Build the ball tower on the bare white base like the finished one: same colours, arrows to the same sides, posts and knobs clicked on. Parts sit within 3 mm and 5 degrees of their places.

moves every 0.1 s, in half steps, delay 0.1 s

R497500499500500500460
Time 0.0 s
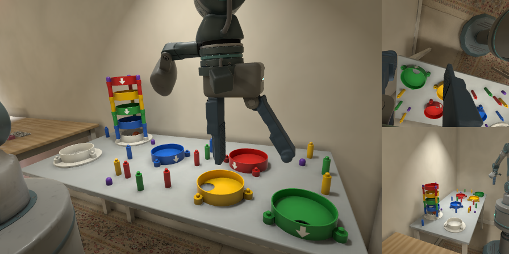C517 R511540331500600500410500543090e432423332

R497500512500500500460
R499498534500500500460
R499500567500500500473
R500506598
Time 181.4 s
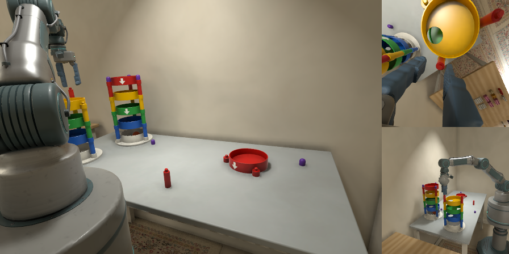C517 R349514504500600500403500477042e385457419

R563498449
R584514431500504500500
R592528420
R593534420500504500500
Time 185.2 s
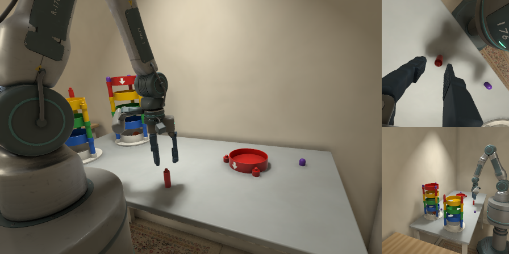C517 R468577408499600500400499492042e443425379

R494528504
R498542504
R504546502
R506550500
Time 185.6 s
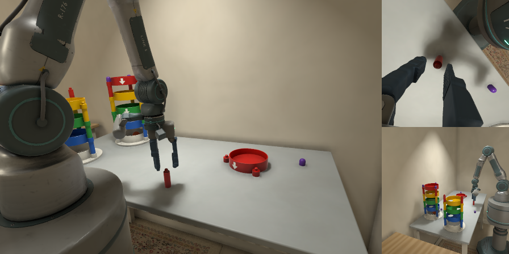C517 R468583409500600500400500492042e446428383

R504548500
R502540502
R500528500
R498514500
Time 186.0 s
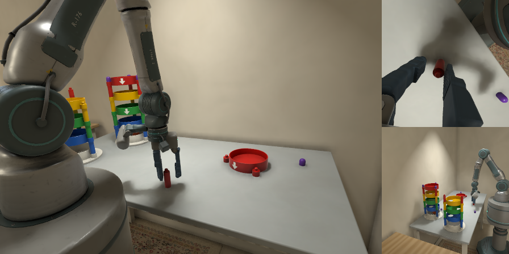C517 R470592409500600500400500492042e453434391

hold
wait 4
R496502498
hold
hold
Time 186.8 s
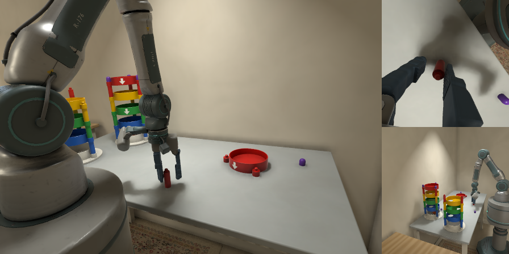C517 R470593409500600500400500492042e454436392

hold
R498502500500500498460
R498502500500500498460
R496502500500500500460
R496502500500500500464
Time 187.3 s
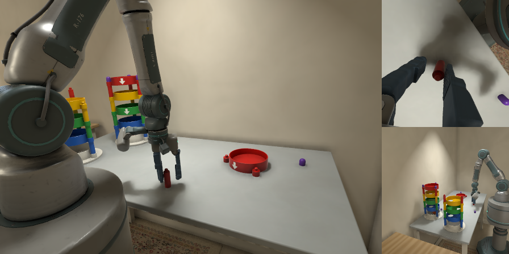C517 R470593409500600500400500492036e454436392

hold
hold
R496490502
R492472503
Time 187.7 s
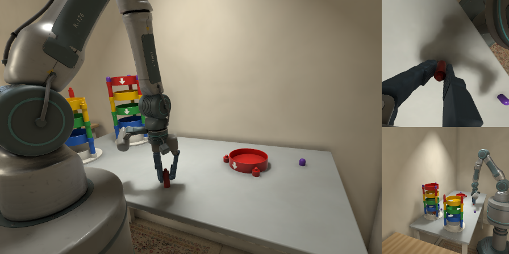C517 R470593409500600501400500492020e454436392

R475448514498502498500
R451426532
R432416549500502500500
R420416558500502502500
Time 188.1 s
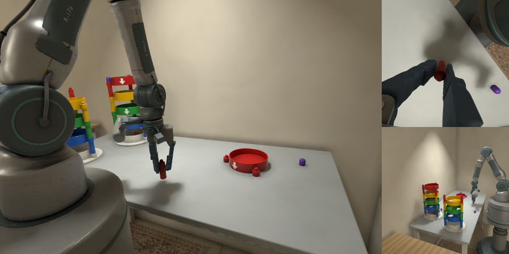C517 R465583412501600500400501493020e444429386

R413418562500502502500
R410422564500502502500
R407424566
R408426566500502502500
